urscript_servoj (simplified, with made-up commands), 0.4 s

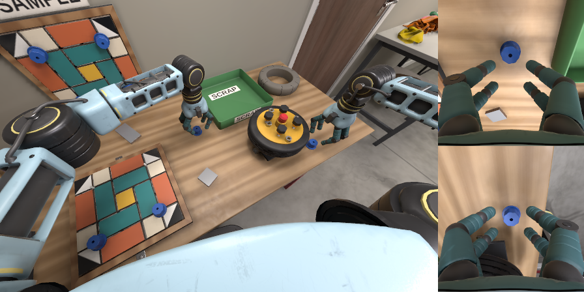R joints 75 97 -84 110 -92 81 3, 365 -475 65, 0 0 -100, -98 -18 0, 42, tips 18 -29 131, 19 29 131, -19 29 131, -19 -29 131. L joints 85 2 -91 62 86 -87 163, 519 -36 65, 0 0 -100, 22 -98 0, 42, tips 19 29 131, 19 -29 131, -19 -28 131, -19 29 131. Torso joints 694. Base. Head -14 57. Camera 121 -19 531, 52 -13 -84, -25 -97 0
right: servoj([1.3056, 1.7009, -1.4692, 1.9201, -1.5989, 1.4076, 0.0471])
right: rq_move(159)
right: set_thumb([0.018, -0.029, 0.131])
right: set_index([0.019, 0.029, 0.131])
right: set_middle([-0.019, 0.029, 0.131])
right: set_ring([-0.019, -0.029, 0.131])
left: servoj([1.4750, 0.0320, -1.5814, 1.0849, 1.4954, -1.5102, 2.8449])
left: rq_move(160)
left: set_thumb([0.019, 0.029, 0.131])
left: set_index([0.019, -0.029, 0.131])
left: set_middle([-0.019, -0.028, 0.131])
left: set_ring([-0.019, 0.029, 0.131])
set_torso([0.694])
set_base([0.000, 0.000, 0.0000])
set_head([-0.2483, 0.9996])

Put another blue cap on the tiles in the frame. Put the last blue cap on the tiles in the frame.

right: servoj([1.2685, 1.6850, -1.5047, 1.8983, -1.6189, 1.3382, 0.0442])
right: rq_move(158)
right: set_thumb([0.018, -0.030, 0.131])
right: set_index([0.019, 0.030, 0.131])
left: servoj([1.4339, 0.0241, -1.5998, 1.0548, 1.4705, -1.4722, 2.8265])
left: rq_move(159)
left: set_index([0.019, -0.030, 0.131])
left: set_ring([-0.019, 0.028, 0.131])
set_head([-0.2465, 0.9994])
